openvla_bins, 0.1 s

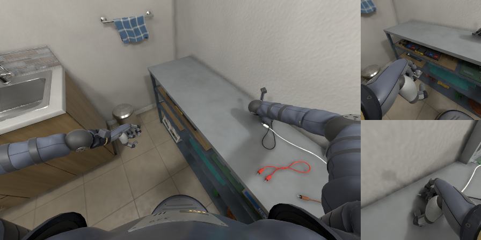R 525 -33 777, 21 9 97, 93 29 -23, 35, tips 15 13 111, 15 81 112, 6 44 74, -10 40 66, -21 39 60. L -194 93 570, 57 57 59, -14 78 -61, 13, tips 17 -27 107, 17 -67 107, 7 -44 74, -10 -40 66, -22 -39 60. Base. Head -2 52. Camera 595, 0 -62 -79

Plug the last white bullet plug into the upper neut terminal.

124 127 128 128 128 128 92 128 128 128 128 128 128 128 128 128 128 128 128 128 128 128 128 128 128 128 128 128 36 128 128 128 128 128 128 128 128 128 128 128 128 128 128 128 128 128 128 128 128
